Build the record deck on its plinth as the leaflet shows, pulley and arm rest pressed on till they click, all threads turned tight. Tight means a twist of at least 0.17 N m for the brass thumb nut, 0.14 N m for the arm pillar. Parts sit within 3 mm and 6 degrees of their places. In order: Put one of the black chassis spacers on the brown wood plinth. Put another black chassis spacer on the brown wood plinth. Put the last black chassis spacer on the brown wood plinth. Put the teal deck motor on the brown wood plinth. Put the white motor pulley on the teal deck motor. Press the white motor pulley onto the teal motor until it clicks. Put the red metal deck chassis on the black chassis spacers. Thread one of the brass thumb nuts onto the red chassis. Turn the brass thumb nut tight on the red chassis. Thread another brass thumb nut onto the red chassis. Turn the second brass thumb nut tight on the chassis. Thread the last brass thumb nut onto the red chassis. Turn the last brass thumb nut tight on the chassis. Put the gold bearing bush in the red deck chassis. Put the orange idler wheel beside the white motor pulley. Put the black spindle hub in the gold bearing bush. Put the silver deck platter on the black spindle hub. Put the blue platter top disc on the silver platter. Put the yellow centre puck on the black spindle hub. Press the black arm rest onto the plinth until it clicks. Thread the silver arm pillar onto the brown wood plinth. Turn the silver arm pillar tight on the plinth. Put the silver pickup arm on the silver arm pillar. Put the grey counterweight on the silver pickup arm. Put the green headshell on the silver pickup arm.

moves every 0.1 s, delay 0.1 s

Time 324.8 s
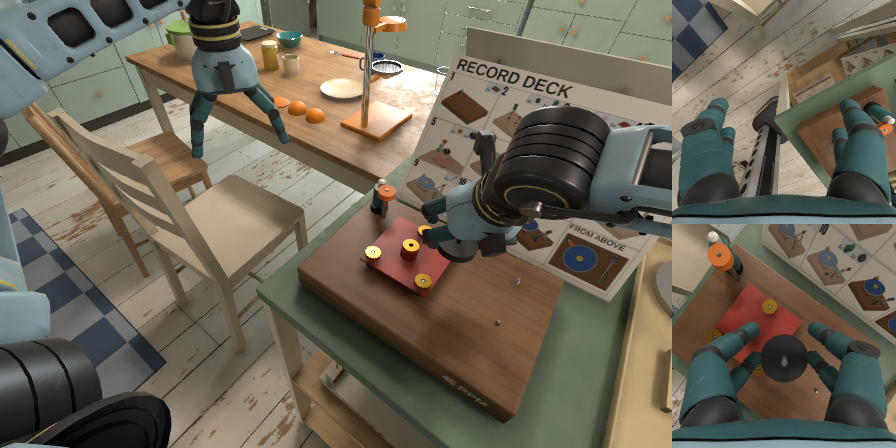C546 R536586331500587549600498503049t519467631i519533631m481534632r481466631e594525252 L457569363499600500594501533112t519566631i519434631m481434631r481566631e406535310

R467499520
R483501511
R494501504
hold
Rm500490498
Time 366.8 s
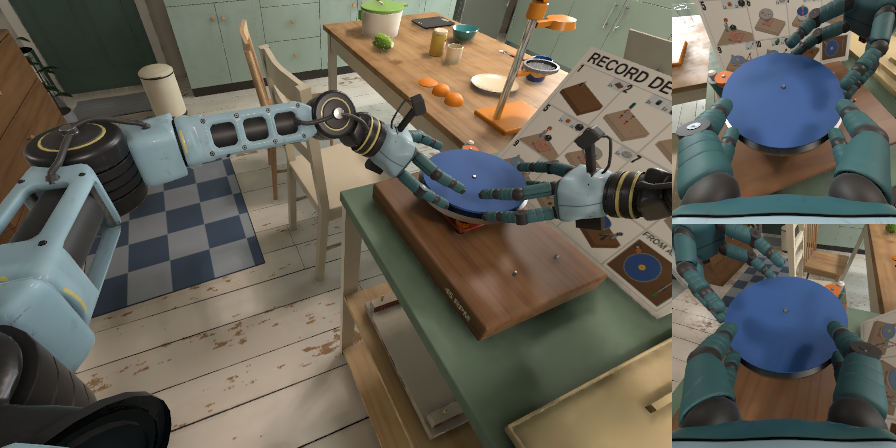C546 R567588354445551566577500564095t518442633i519554634m481564631r481440632e610552242 L539588366586550507508500400108t519562631i519438631m481439631r481561631e425557323

Lt500504500i500495500m500508504r500503501
Rt500498499i500503499m500493502r500504501 Lr500504501
Rt500494498i500508498m500498501r500498500 Lm500507504
Rt500492498i500511497m500501500r500495499 Li500499500r500502499
Ri500510498m500501500r500495499 Lm500508503
Rr500496499
Rm500499501 Lm500507502
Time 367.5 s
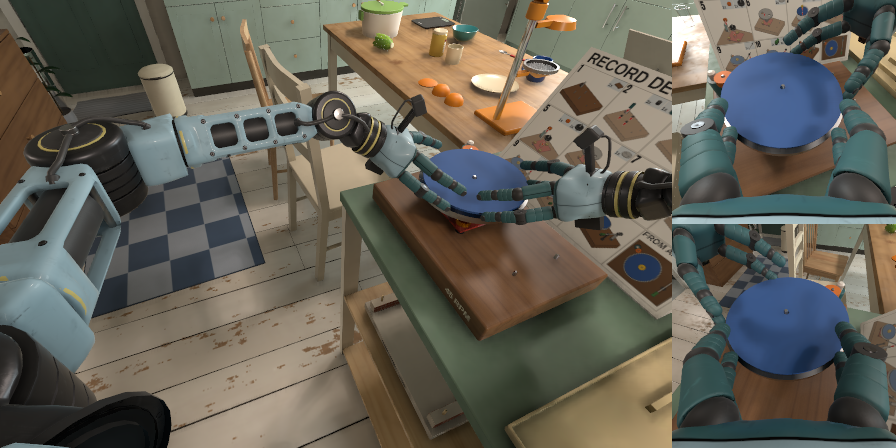C546 R567588354445551566577500564112t518435631i519563632m481567630r481436631e610552242 L540588365586550507508500400112t519566631i519434631m481437632r481565632e425557323

R499500499r500499500 Lm500506502
Rm500497502 Lm500505501
R500500497m500496502 L499499498m500504501
R502500495m500495502 L497499498m500504501
R503499494m500495502 L495499498m500503501
R504498494m500495502 L494498497m500502501
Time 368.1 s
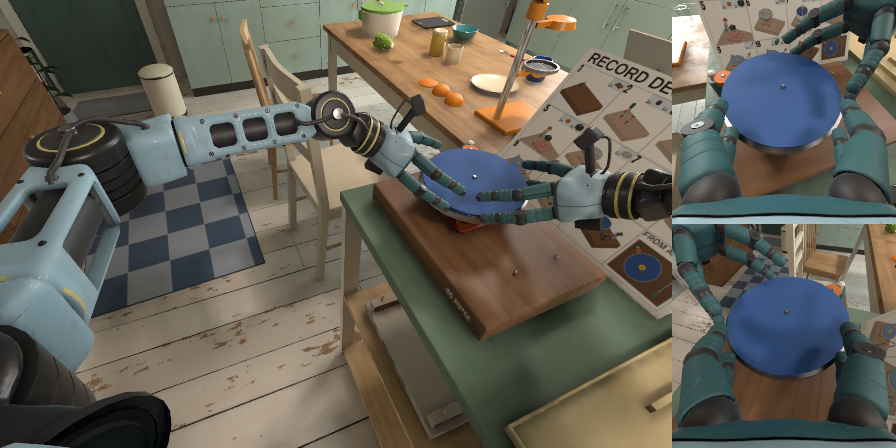C546 R567588353445550566577500564112t518434631i519566631m481568631r481433631e611552241 L539588365586550507508500400112t519566631i519434631m481438632r481566631e425557323

R503493494m500499500 L494494498m500499499
R502488495m500501499 L495488499m500496498
R502482496m500502499 L496482499m500495498
R502479496 L497478499
R501483497 L497483498
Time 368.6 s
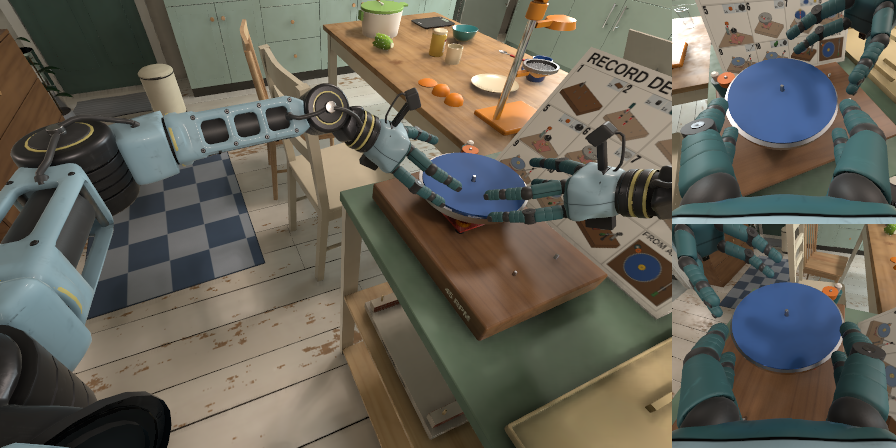C546 R568584352444550566577500564112t518434631i519566631m481565631r481433631e612551239 L537584365587550506507500400112t519566631i519434631m481436632r481566631e423556322

hold
hold
hold
hold
R508501492499504499500t500506500i500494500m500494500r500507500e503492493 L496499499500495503500e498489499
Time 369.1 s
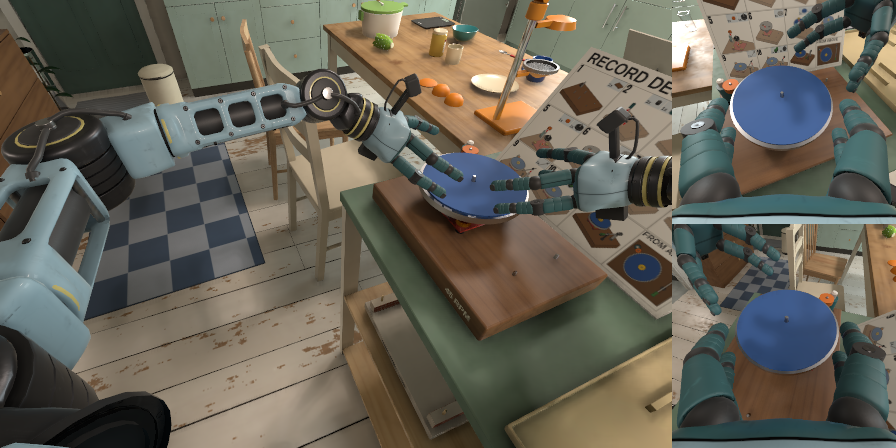C546 R569580351444550566577500564112t518434631i519566631m481566631r481433631e612549239 L536580365587550506507500400112t519566631i519434631m481435631r481566631e422555322

R518503483497510498500t500512500i500488500m500488500r500513500 L491498498499488507500
R530507471494519496500t500512500i500489500m500488500 L484498497497476514500
R539510463490526494500t500511500i500489500m500489500r500510500 L479498496494465520500
R545512455486534494500t500511500i500489500m500489500r500511500 L478496497491457523500
R548513450483541495500t500511500i500489500m500489500r500511500e497457465 L479495500488452524500
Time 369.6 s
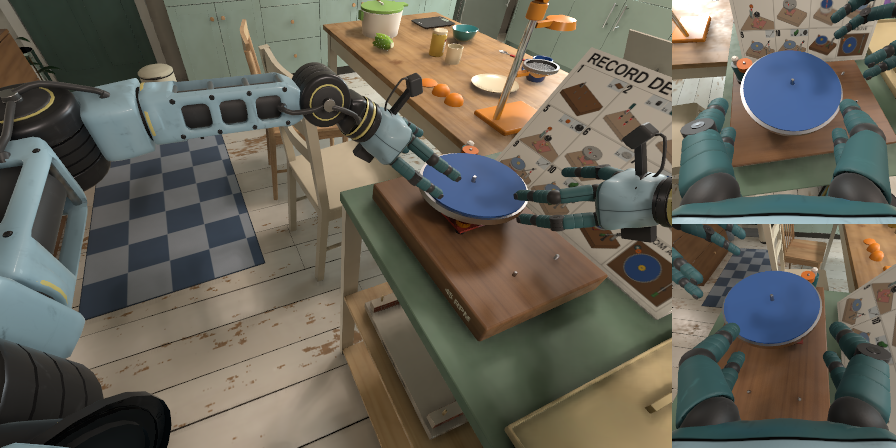C546 R578583343461557572588500547091t518447631i519554632m481553631r481446631e615541229 L531581365574563524532498405112t519566631i519434631m481434631r481566631e420544321

R550513448483542497500t500511500i500490500m500489500r500510500e502482464 L481495501483450523500
R552514447484540498500t500511500i500490500m500489500r500510500e509511464 L481497502479448522500
R555515448486535500500t500505500i500489500m500489500r500511500e511527466 L477500502476448518500
R558516448487530500500t500505500i500491500m500496500e509528465 L469502502474449515500
R561515453488525501500t500503500i500496500m500495500r500504500e505521469 L453499502474453509500
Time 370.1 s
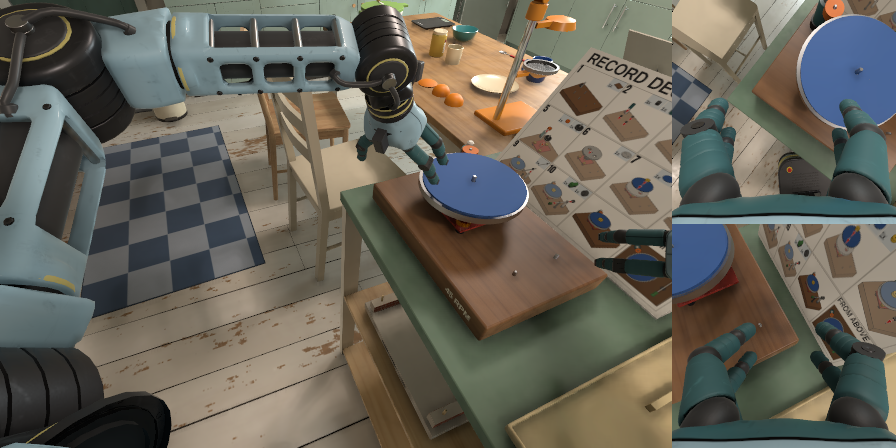C546 R602590321506575566599502489059t518464631i519539632m481538632r481461632e618536211 L521580366521590539590498456112t519566631i519434631m481434631r481566631e435530322

R564514458489523502500t500502499i500498499m500497499r500502499e502517476 L438494501476459505500
R568513466491520502500t500507499i500490498m500489498r500510498e501514484 L427488499480467502500
R571512472492518502500t500502499i500497499m500497499r500503499 L424484498484474500500
R572512479494515502500t500499500i500501500m500501500r500499500 L424481497487480499500
R568512485495511501500t500497501i500503501 L425480496489483499500
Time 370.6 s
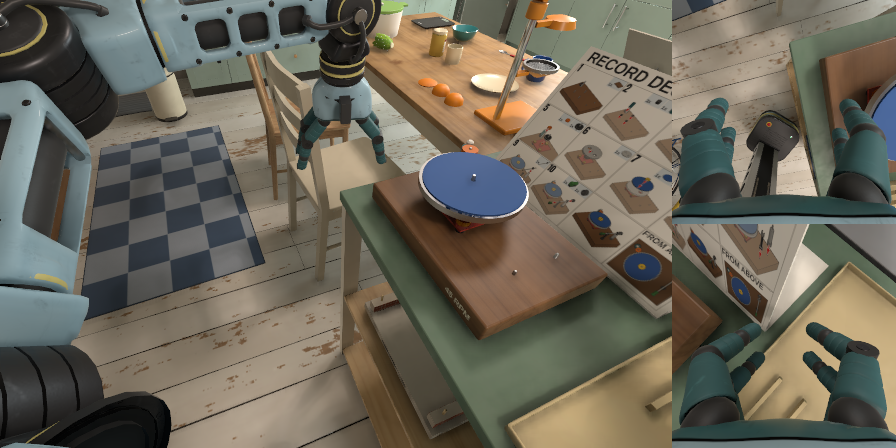C546 R633596303523584549590501456044t518470630i519530630m481529630r481470630e619544199 L493577366499599511599499516112t519566631i519434631m481434631r481566631e428529320

R556513490497507500500 L429481495492488499500e458505484
R541513494r500499500 L435484495495494500500e462505482
R524510496 L447490495
R511505498 L460496496498500501500
L476499497
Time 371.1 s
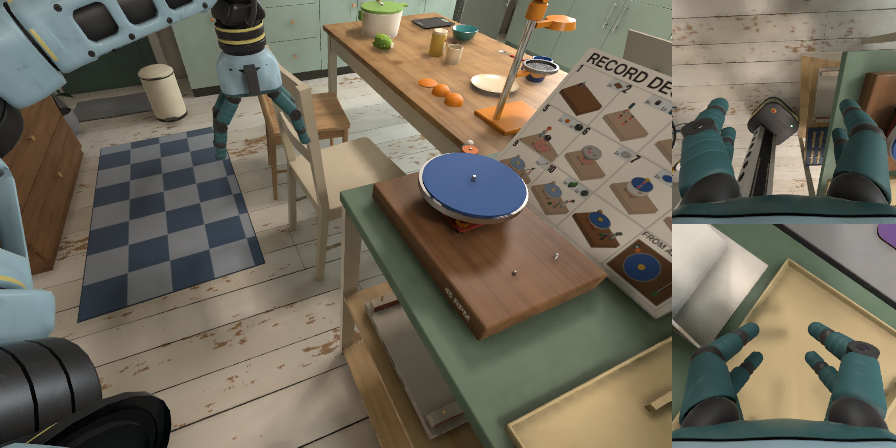C546 R655602299526586543585501447050t518467631i519533631m481532631r481467631e620545202 L465570364501600502595499533112t519566631i519434631m481434631r481566631e408532312

L488500498
hold
hold
hold
B501502497
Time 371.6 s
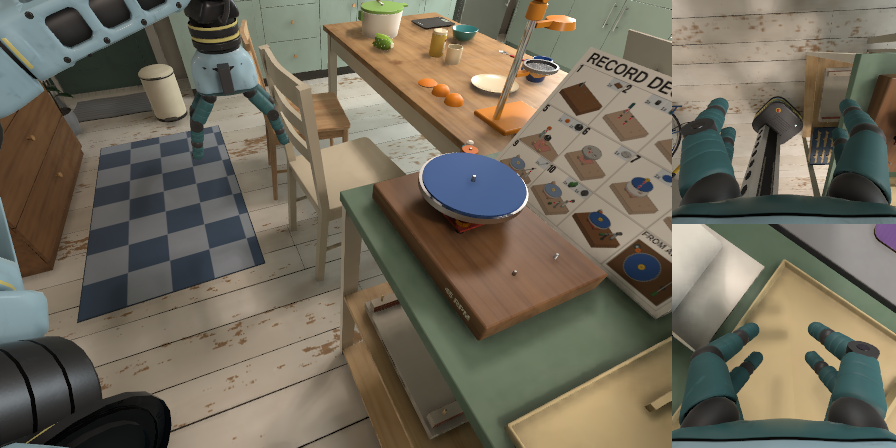C546 R657603299527586543585500447050t518467631i519533631m481533631r481467631e620546203 L457570363500600500595500533112t519566631i519434631m481434631r481566631e405534310

B506508486
B513518470
B520527454
B525533442
L498501502 B527536437
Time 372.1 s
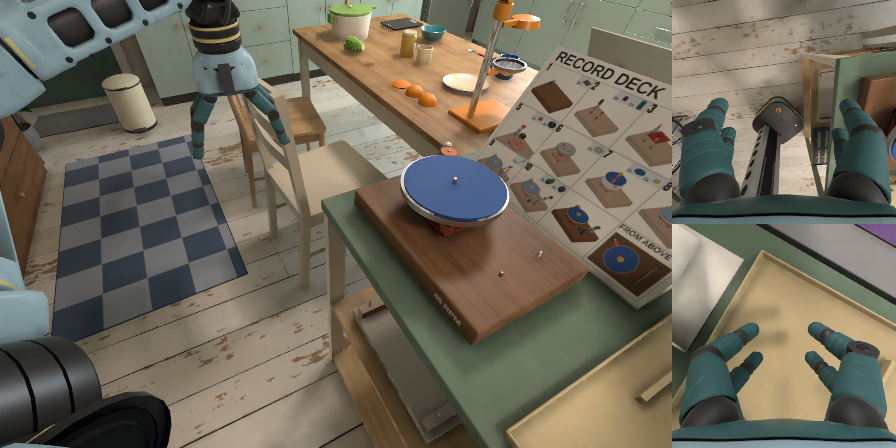C546 R657603300527586543585500447050t518467631i519533631m481533631r481467631e621546205 L457570364500600500595500532112t519566631i519434631m481434631r481566631e404534307

B526535439
B523531446
B518524458
B511515474
B504507488
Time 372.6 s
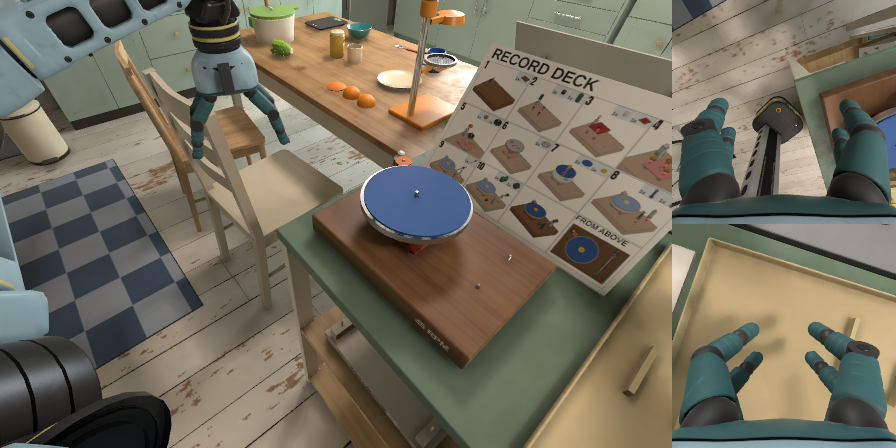C546 R657603299527586543585500447050t518467631i519533631m481533631r481467631e620546202 L457570363500600500595500532112t519566631i519434631m481434631r481566631e406534309

B503509486
B506520471
B510531453
B513539442
B515543437
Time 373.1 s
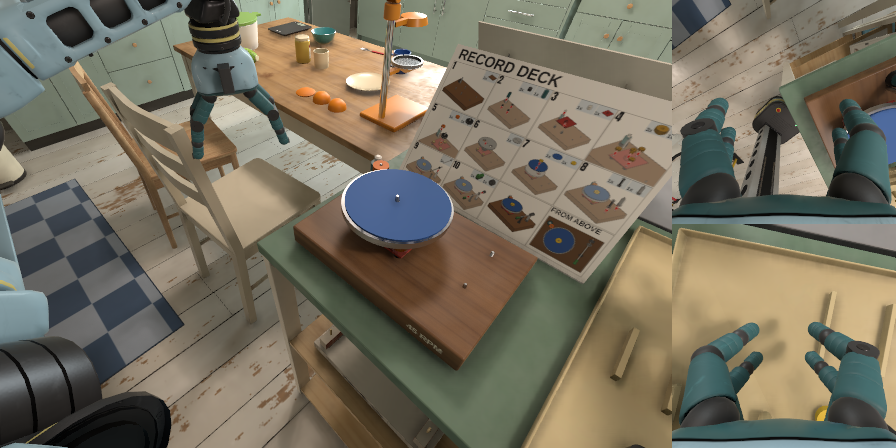C546 R657604300527586543585501447050t518467631i519533631m481533631r481467631e619546204 L457569364499600500595500532112t519566631i519434631m481434631r481566631e404534312

B515542437
B513537444
B510528456
B506518473
B502508488
